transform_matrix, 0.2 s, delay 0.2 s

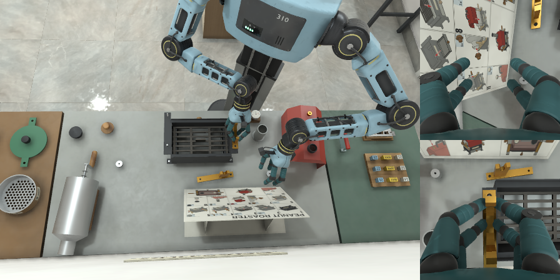R 328 65 987, 45 21 -87, 49 -87 4, 5, tips 18 -10 130, 19 11 131, -19 10 131, -19 -11 131. L 423 239 1019, 50 1 -87, -75 -49 -43, 56, tips 19 36 131, 19 -36 131, -19 -36 131, -19 36 131. Base. Camera 775 92 2026, -34 -10 -93, -46 88 8
right matrix: 0.745 0.493 0.449 0.328 0.447 -0.869 0.212 0.065 0.495 0.042 -0.868 0.987; gripper: 0.005; thumb: 0.018 -0.010 0.130; index: 0.019 0.011 0.131; middle: -0.019 0.010 0.131; ring: -0.019 -0.011 0.131
left matrix: 0.431 -0.755 0.495 0.423 -0.870 -0.493 0.005 0.239 0.240 -0.433 -0.869 1.019; gripper: 0.056; thumb: 0.019 0.036 0.131; index: 0.019 -0.036 0.131; middle: -0.019 -0.036 0.131; ring: -0.019 0.036 0.131
base: 0.000 0.000 0.000

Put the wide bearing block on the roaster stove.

right matrix: 0.747 0.493 0.447 0.327 0.447 -0.869 0.212 0.064 0.493 0.041 -0.869 0.977; gripper: 0.000; thumb: 0.018 0.016 0.115; index: 0.019 -0.029 0.102; middle: -0.019 -0.029 0.102; ring: -0.019 0.026 0.103
left matrix: 0.431 -0.754 0.495 0.422 -0.870 -0.493 0.006 0.239 0.240 -0.433 -0.869 1.019; gripper: 0.057
